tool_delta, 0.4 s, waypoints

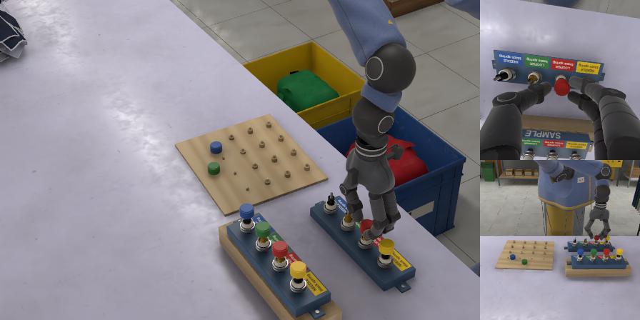R 209 1127 1201, 1 100 -1, 54 -1 -84, 30, tips 0 -27 177, 15 26 178, -15 26 178. Base. Camera 2124, -3 62 78, 100 4 0

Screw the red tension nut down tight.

R499502500500501409499t500501500m500500500 B500500500
